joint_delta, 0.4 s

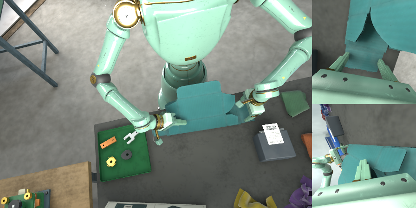R joints 37 43 -45 98 118 -69 45, 457 -111 60, 3 83 -55, -4 -55 -83, 0. L joints 62 45 -74 104 96 -95 -9, 449 187 16, -1 -14 -99, -100 7 0, 84. Torso joints 295. Base. Camera 737 -170 941, -42 -5 -91, 18 97 -14

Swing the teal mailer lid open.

R552534522493536476530500 L485496500487482518486501 B500500500
